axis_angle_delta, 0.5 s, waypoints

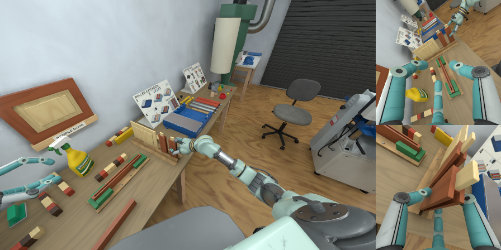R 598 -130 115, 64 52 -56, 63 -77 1, 27, tips 0 -24 147, 14 9 148, -20 12 147. L 436 291 350, 51 -72 -47, -82 -57 0, 49, tips 0 33 147, 28 -16 147, -28 -17 147. Base. Head -21 40. Camera 104 -29 709, 71 -27 -64, -36 -93 0

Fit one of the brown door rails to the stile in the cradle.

right position: 0.0 0.0 0.8; rotation: -0.06 0.90 0.43 1.0; gripper: 0.0; thumb: 0.0 3.0 -1.6; index: -2.5 -2.0 -2.0; middle: 3.2 -1.9 -2.0
left position: -0.1 0.0 0.0; gripper: 5.0; thumb: 0.0 0.1 0.0; index: 0.0 0.0 -0.1; middle: 0.0 0.0 0.0
base: 0.0 0.0 0.0
